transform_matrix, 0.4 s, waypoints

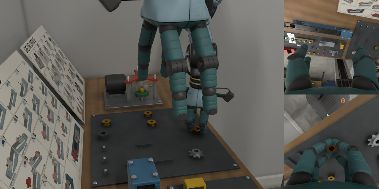R 262 -153 876, 0 0 -100, 62 78 0, 0, tips 19 -5 131, 19 7 132, -19 6 131, -19 -6 131. L 489 164 1156, 0 0 -100, 0 -100 0, 112, tips 19 66 131, 19 -66 131, -19 -66 131, -19 66 131. Base. Camera 627 473 1286, -28 -88 -39, -95 31 -2
right matrix: -0.784 0.621 0.002 0.262 0.621 0.784 -0.005 -0.153 -0.004 -0.003 -1.000 0.876; gripper: 0.000; thumb: 0.019 -0.005 0.131; index: 0.019 0.007 0.132; middle: -0.019 0.006 0.131; ring: -0.019 -0.006 0.131
left matrix: 1.000 0.000 -0.002 0.489 0.000 -1.000 0.000 0.164 -0.002 0.000 -1.000 1.156; gripper: 0.112; thumb: 0.019 0.066 0.131; index: 0.019 -0.066 0.131; middle: -0.019 -0.066 0.131; ring: -0.019 0.066 0.131
base: 0.000 0.000 0.000

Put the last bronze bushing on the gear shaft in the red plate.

right matrix: -0.794 0.607 0.001 0.261 0.607 0.794 -0.005 -0.153 -0.004 -0.003 -1.000 0.888; thumb: 0.019 0.003 0.127; index: 0.019 -0.009 0.125; middle: -0.019 -0.007 0.125; ring: -0.019 0.009 0.125
left matrix: 1.000 0.000 -0.002 0.489 0.000 -1.000 0.001 0.164 -0.002 -0.001 -1.000 1.156
